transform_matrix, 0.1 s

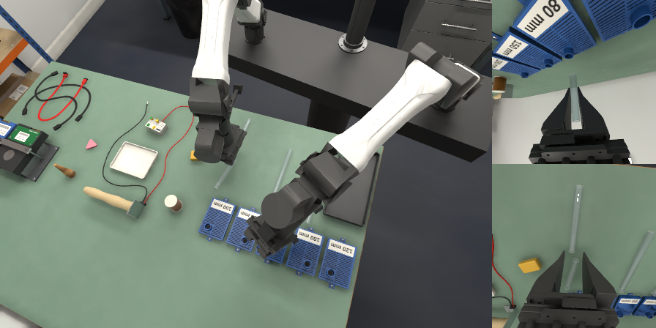R 431 -150 49, 0 0 -100, -15 99 0, 33. L 649 67 88, 71 -27 -65, 36 93 0, 13. Camera 711 137 731, -31 -30 -90, -51 85 -10
right matrix: -0.988 -0.153 -0.002 0.431 -0.153 0.988 0.001 -0.150 0.002 0.001 -1.000 0.049; gripper: 0.033
left matrix: -0.607 0.355 0.711 0.649 0.232 0.935 -0.269 0.067 -0.760 0.001 -0.650 0.088; gripper: 0.013

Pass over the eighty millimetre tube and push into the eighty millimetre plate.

right matrix: -0.988 -0.153 -0.003 0.431 -0.153 0.988 0.001 -0.150 0.003 0.002 -1.000 0.049
left matrix: -0.615 0.353 0.705 0.647 0.231 0.936 -0.267 0.068 -0.754 -0.001 -0.657 0.086; gripper: 0.008
